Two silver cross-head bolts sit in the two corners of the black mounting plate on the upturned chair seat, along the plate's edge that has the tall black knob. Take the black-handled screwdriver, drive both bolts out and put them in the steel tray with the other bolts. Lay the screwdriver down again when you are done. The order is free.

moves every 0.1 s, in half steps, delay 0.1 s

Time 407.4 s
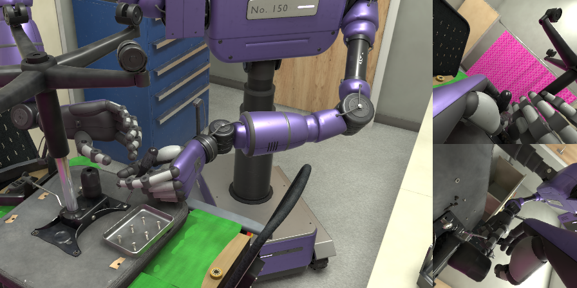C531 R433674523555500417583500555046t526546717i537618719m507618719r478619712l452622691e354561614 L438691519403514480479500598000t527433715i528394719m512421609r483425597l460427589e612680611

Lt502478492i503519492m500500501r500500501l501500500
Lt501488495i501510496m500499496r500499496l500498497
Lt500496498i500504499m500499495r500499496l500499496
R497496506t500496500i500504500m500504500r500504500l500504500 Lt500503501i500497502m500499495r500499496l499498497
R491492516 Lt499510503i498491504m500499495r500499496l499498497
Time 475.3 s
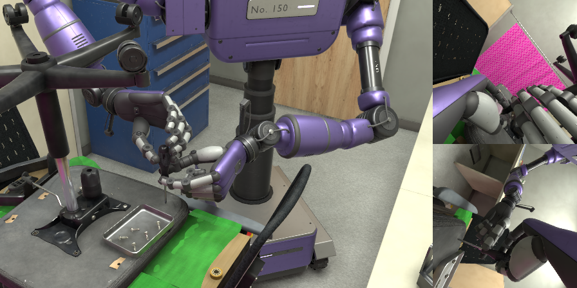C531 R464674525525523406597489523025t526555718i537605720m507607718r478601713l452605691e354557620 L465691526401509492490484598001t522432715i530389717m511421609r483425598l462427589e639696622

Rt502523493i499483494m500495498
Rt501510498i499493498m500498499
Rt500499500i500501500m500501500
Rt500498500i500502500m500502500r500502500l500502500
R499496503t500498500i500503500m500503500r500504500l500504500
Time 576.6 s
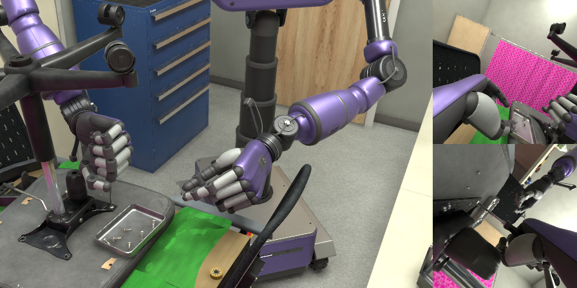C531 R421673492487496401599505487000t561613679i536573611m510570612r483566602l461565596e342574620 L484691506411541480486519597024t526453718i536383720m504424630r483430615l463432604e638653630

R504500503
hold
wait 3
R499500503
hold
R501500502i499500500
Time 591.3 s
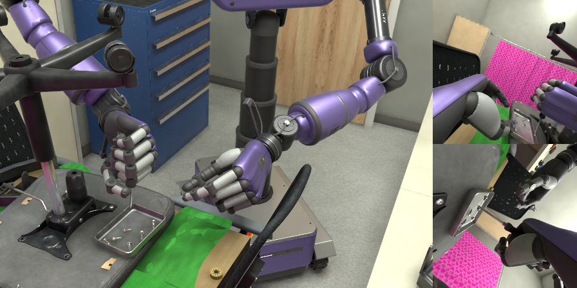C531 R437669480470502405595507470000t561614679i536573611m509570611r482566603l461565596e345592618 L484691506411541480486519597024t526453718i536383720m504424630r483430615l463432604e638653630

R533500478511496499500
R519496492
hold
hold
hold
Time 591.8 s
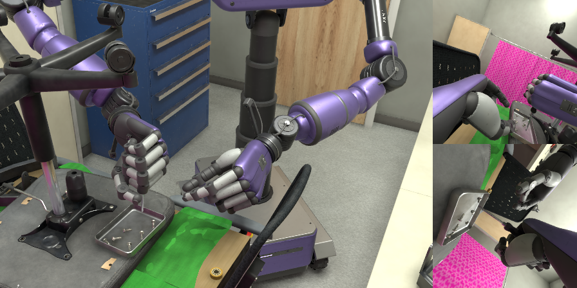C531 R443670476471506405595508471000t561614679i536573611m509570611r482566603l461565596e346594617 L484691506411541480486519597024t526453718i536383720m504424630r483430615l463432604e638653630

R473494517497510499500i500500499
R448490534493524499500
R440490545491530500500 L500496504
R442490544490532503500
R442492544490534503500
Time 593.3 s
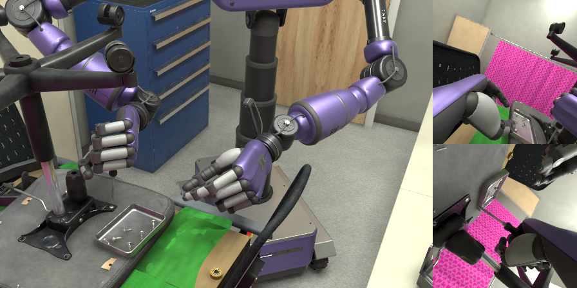C531 R406668504419492442558500419000t561613679i536574611m509570611r482566603l461565596e351614622 L484691506411541480486519597024t526453718i536383720m504424630r483430615l463432604e638653630

R486520516498518501500i500499500
R492512511500512500500
hold
hold
R499498503
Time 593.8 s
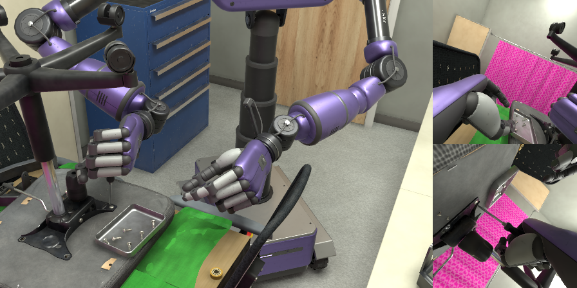C531 R404671507413490451549500413000t561613679i536573611m509570611r482566603l461565596e355621623 L484691506411541480486519597024t526453718i536383720m504424630r483430615l463432604e638653630

hold
hold
R499500503
hold
R499502503i501500499
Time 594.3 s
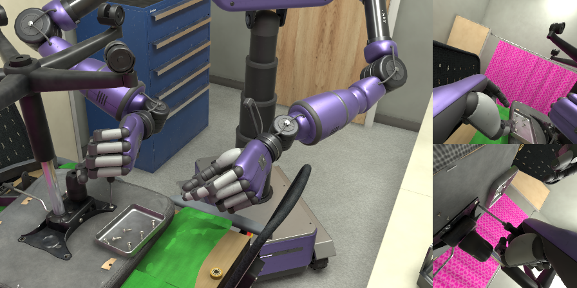C531 R404672507413491451549500413000t561613679i536573611m509570611r482566603l461565596e355621623 L484691506411541480486519597024t526453718i536383720m504424630r483430615l463432604e638653630

hold
R500500504
hold
hold
hold
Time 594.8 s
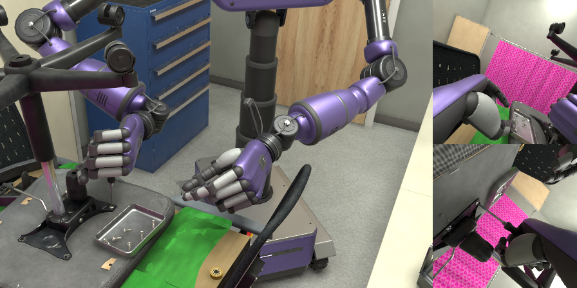C531 R404672507413491451549500413000t561613679i537573611m509570611r482566603l461565596e355621623 L484691506411541480486519597024t526453718i536383720m504424630r483430615l463432604e638653630

Ri499500500
hold
hold
hold
R499500503
hold
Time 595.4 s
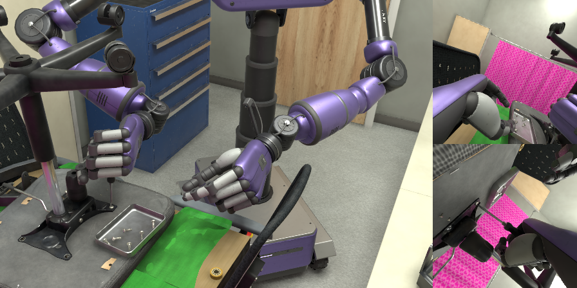C531 R404672507413491451549500413000t561613679i536573611m509570611r482566603l461565596e355621623 L484691506411541480486519597024t526453718i536383720m504424630r483430615l463432604e638653630

R497500504
hold
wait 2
Ri501500500
hold
R500498504498500501500
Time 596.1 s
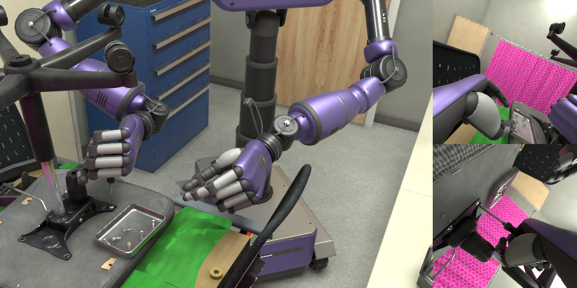C531 R404672507413491451549500413000t561613679i536573611m509570611r482566603l461565596e355621623 L484691506411541480486519597024t526453718i536383720m504424630r483430615l463432604e638653630

R502500504
hold
hold
hold
R499498503500500500500
Ri499500500
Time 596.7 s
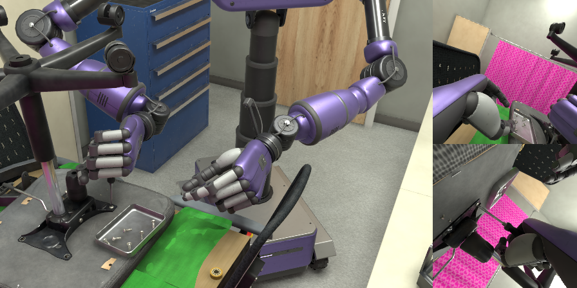C531 R404673507413490451549499413000t561613679i537573611m509570611r482566603l461565596e355622623 L484691506411541480486519597024t526453718i536383720m504424630r483430615l463432604e638653630

R500500504
R502500504
hold
hold
R499498503
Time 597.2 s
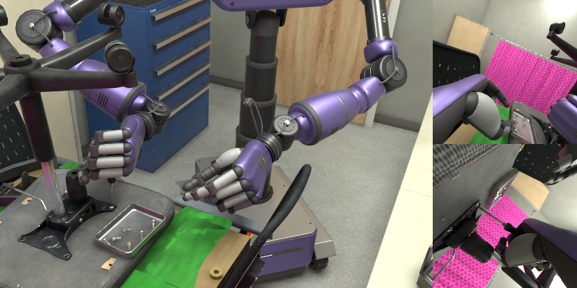C531 R404673507413491451549499413000t561613679i536574611m509570611r482566603l461565596e355622623 L484691506411541480486519597024t526453718i536383720m504424630r483430615l463432604e638653630

hold
hold
Ri501500499
R500498504
R502498504
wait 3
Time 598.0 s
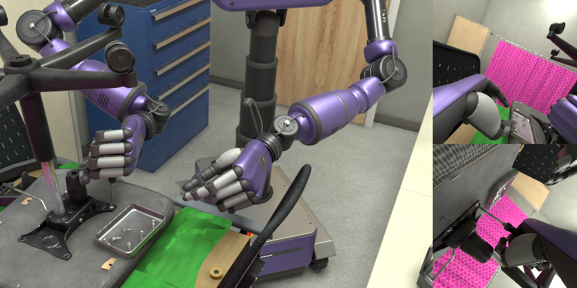C531 R405673507413490451549499413000t561613679i536574611m509570611r482566603l461565596e355622623 L484691506411541480486519597024t526453718i536383720m504424630r483430615l463432604e638653630

hold
R500498504500502500500i500499500
R498500510498510501500
R496500514497516499500
R498500513497514499500
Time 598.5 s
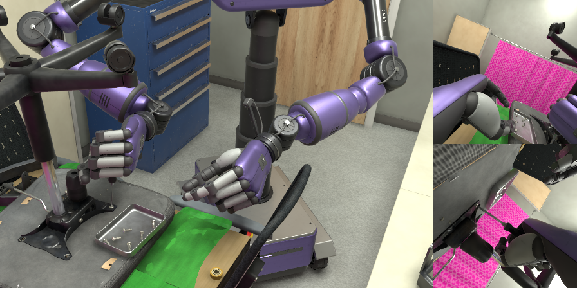C531 R404673509411490455545499411000t561613679i536573611m509570611r482566603l461565596e358627623 L484691506411541480486519597024t526453718i536383720m504424630r483430615l463432604e638653630

hold
hold
hold
hold
R496498509500510500500i499500500
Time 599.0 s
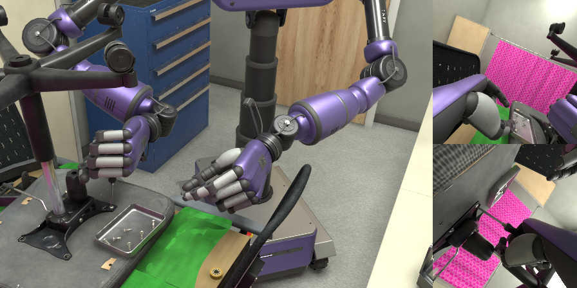C531 R404673510409490459541498409000t561613679i536573611m509570611r482566603l461565596e359629623 L484691506411541480486519597024t526453718i536383720m504424630r483430615l463432604e638653630

R496498514498518501500
R499498512
hold
hold
R499500503i501500500
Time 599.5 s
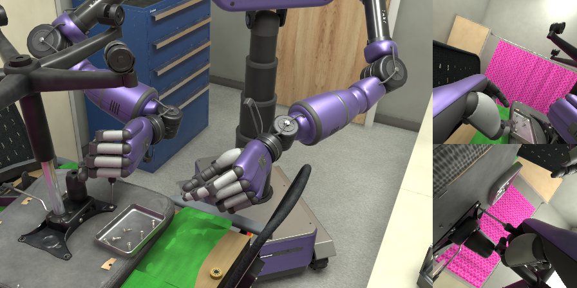C531 R404673512406490466534498406000t561613679i535573611m509570611r482566603l461565596e362633623 L484691506411541480487519597024t526453718i536383720m504424630r483430615l463432604e638653630

R499500503500502500500
R498500508497510499500
R497498515497518499500
R499498512498514501500e538546495
Ri500501499
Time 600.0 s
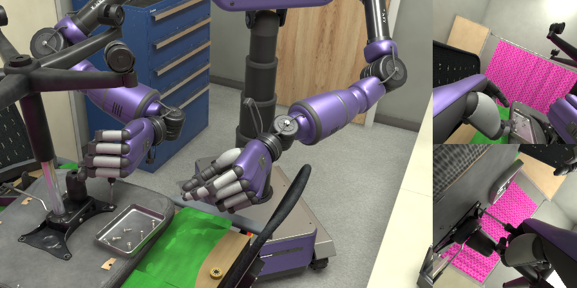C531 R403673514404490474526496404000t561613679i536573611m509570611r482566603l461565596e367639623 L484691506411541480486519597024t526453718i536383720m504424630r483430615l463432604e638653630

hold
R499498503
hold
hold
R502500504e518522504
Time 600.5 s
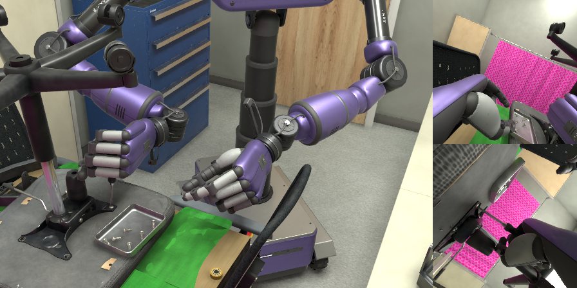C531 R403673515404489475525496403000t561613679i536574611m509570611r482566603l461565596e367639623 L484691506411541480486519597024t526453718i536383720m504424630r483430615l463432604e638653630

Re519524506
Ri500499500
R499498503
hold
R498498501
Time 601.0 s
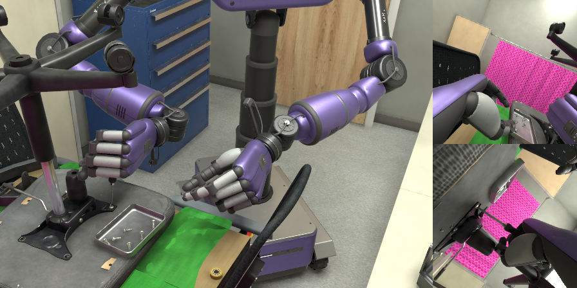C531 R403673515404490475525496403000t561613679i536573611m509570611r482566603l461565596e368641625 L484691506411541480486519597024t526453718i536383720m504424630r483430615l463432604e638653630

R500498496500492500500
R502498490503482501500
R501498488503476501500
R501500488503476501500
R501500493
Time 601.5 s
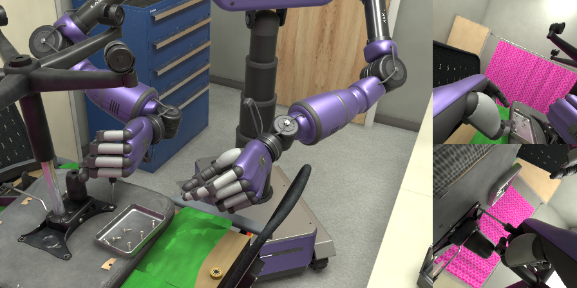C531 R404673511408490461539498408000t561613679i536573611m509570611r482566603l461565596e361633626 L484691506411541480487519597024t526453718i536383720m504424630r483430615l463432604e638653630

R499500498500494500500
hold
R497498504500500500500
hold
hold
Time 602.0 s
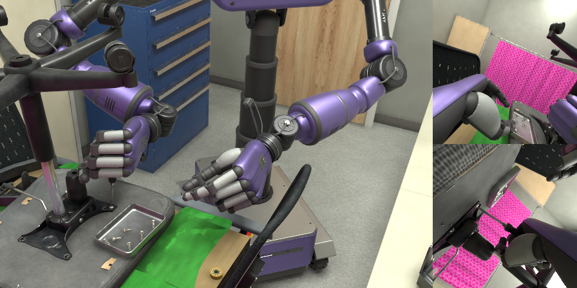C531 R404673510409490459541498409000t561613679i536573611m509570611r482566603l461565596e359631626 L484691506411541480486519597024t526453718i536383720m504424630r483430615l463432604e638653630

R501498497500492500500
R502498492501484502500
R503498489503482501500
R502498490503482501500
R502498495
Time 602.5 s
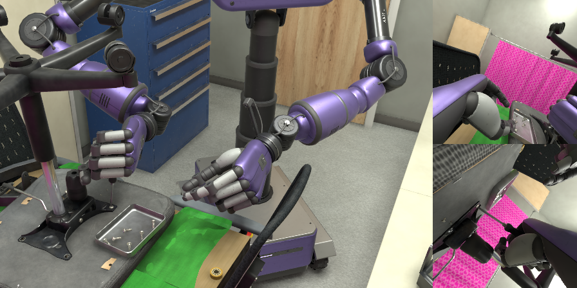C531 R406673507415490448552500415000t561613679i536573611m509570611r482566603l461565596e355623626 L484691506411541480486519597024t526453718i536383720m504424630r483430615l463432604e638653630

R500498500500496500500
Ri500501500
hold
hold
R502498495502488499500
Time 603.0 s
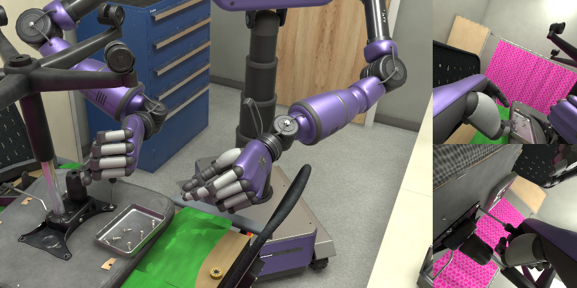C531 R406673506416490447553500415000t561613679i536574611m509570611r482566603l461565596e354622626 L484691506411541480486519597024t526453718i536383720m504424630r483430615l463432604e638653630

R505500488502478499500
R501498493503484501500
Ri500499500
R499498503500498500500
hold
